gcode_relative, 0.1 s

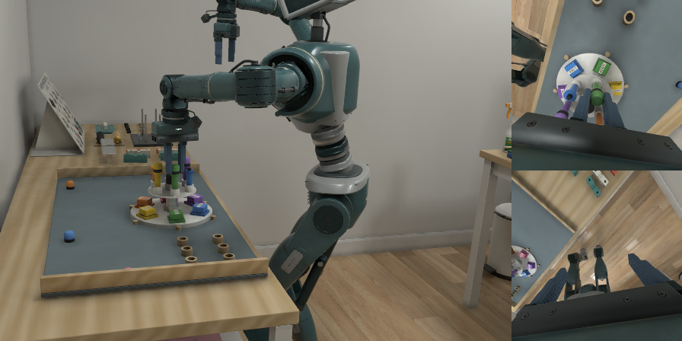R 378 -174 389, 0 0 -100, 0 -100 0, 110. L 295 387 156, 0 0 -100, 68 73 0, 23. Base. Camera -329 1688 557, 29 -92 -27, -95 -31 4

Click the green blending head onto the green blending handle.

T2 G91 G1 X0.0 Y0.0 Z-1.0 A0.0 B0.0 C0.0 S14.1
